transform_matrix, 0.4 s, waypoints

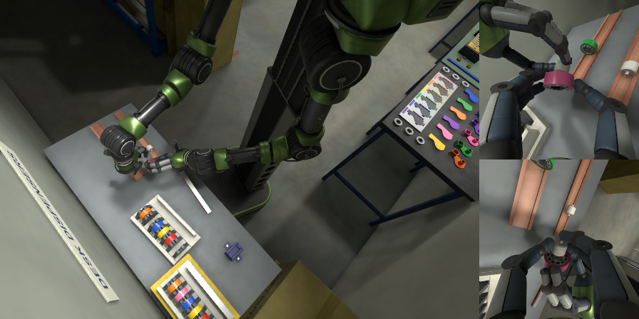R 509 24 964, -34 -39 -86, -53 -67 51, 12, tips 0 -16 145, 12 8 145, -12 18 147. L 475 49 954, 91 -26 -31, -40 -65 -64, 41, tips 0 30 145, 12 -29 147, -12 -28 147. Base. Camera 483 514 1916, -32 -34 -89, -90 39 17
right matrix: 0.773 -0.535 -0.341 0.509 -0.634 -0.671 -0.386 0.024 -0.022 0.514 -0.857 0.964; gripper: 0.012; thumb: 0.000 -0.016 0.145; index: 0.012 0.008 0.145; middle: -0.012 0.018 0.147
left matrix: 0.031 -0.404 0.914 0.475 -0.714 -0.649 -0.263 0.049 0.700 -0.644 -0.308 0.954; gripper: 0.041; thumb: 0.000 0.030 0.145; index: 0.012 -0.029 0.147; middle: -0.012 -0.028 0.147
base: 0.000 0.000 0.000

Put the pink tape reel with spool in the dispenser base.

right matrix: 0.781 -0.520 -0.345 0.507 -0.623 -0.679 -0.388 0.027 -0.032 0.519 -0.854 0.963; gripper: 0.000; thumb: 0.000 -0.010 0.142; index: 0.012 0.009 0.145; middle: -0.012 0.008 0.143
left matrix: 0.031 -0.405 0.914 0.475 -0.714 -0.649 -0.264 0.049 0.700 -0.644 -0.309 0.954; gripper: 0.026; thumb: 0.000 0.021 0.143; index: 0.012 -0.022 0.146; middle: -0.012 -0.021 0.146
